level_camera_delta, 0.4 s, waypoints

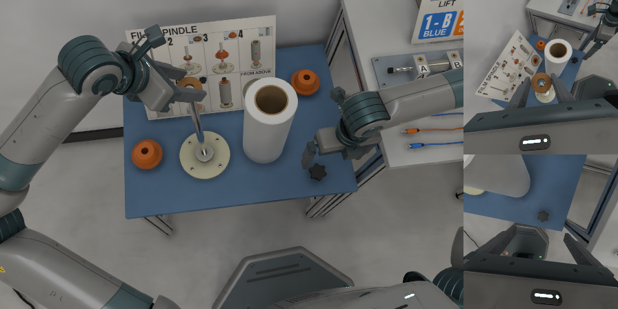R 244 884 303, 0 100 0, 98 0 18, 128. L -95 664 391, 44 82 37, 64 0 -77, 55. Camera 1096, -1 94 34, 100 1 0

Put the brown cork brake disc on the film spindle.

R500500500 L500661500500500500495
